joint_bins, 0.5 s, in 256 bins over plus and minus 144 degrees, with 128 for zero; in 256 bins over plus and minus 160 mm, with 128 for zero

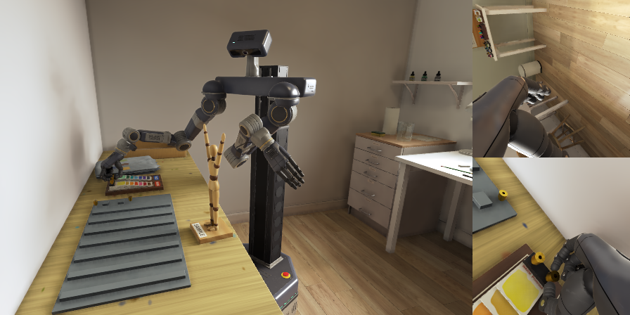R joints 70 47 -66 82 39 -65 5, 540 -424 49, -1 0 -100, 99 -14 -1, 8, tips 17 31 106, 18 63 107, 7 44 70, -10 40 62, -21 39 56. L joints -69 45 81 135 -95 -94 -35, 199 342 185, -70 29 -65, -58 -76 29, 96, tips 15 12 123, 21 -106 124, 4 -106 125, -13 -107 122, -28 -104 102. Torso joints 516. Base. Camera 1057 882 533, -70 -66 -27, -69 72 1

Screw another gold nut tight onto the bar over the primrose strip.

125 134 131 114 154 124 86 0 130 139 123 130 118 123 128 128 127 128 128 129 128 128 128 128 128 128 128 128 128 128 255 128 128 128 128 128 128 128 128 128 128 128 128 128 128 128 128 128 128 128
